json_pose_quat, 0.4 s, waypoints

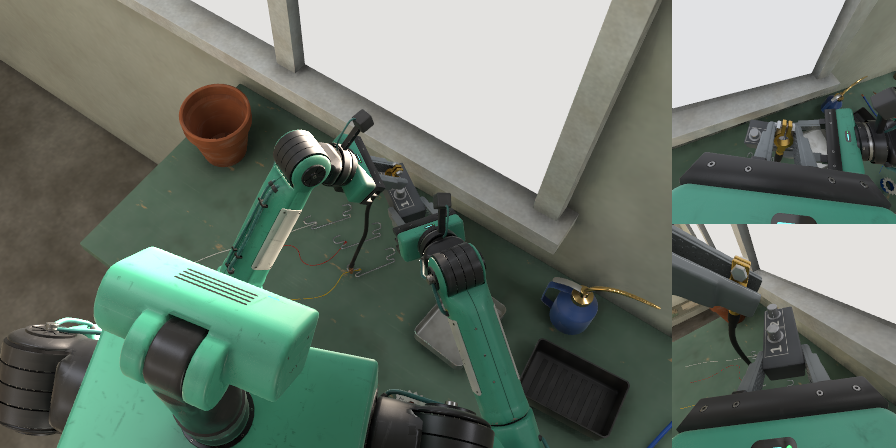R 563 -144 237, 74 47 -49, 53 -85 0, 50. L 573 -114 325, 41 -65 -65, -84 -54 1, 25. Base. Camera -120 -200 1409, 47 13 -87, 21 -98 -4
{"right": {"position": [0.563, -0.144, 0.237], "rotation": [0.140, -0.829, -0.240, -0.485], "gripper": 0.050}, "left": {"position": [0.573, -0.114, 0.325], "rotation": [0.206, 0.798, -0.432, 0.366], "gripper": 0.025}, "base": [0.000, 0.000, 0.000]}

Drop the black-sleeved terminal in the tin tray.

{"right": {"position": [0.563, -0.144, 0.238], "rotation": [0.141, -0.828, -0.240, -0.487], "gripper": 0.040}, "left": {"position": [0.572, -0.113, 0.332], "rotation": [0.206, 0.799, -0.431, 0.366], "gripper": 0.000}}
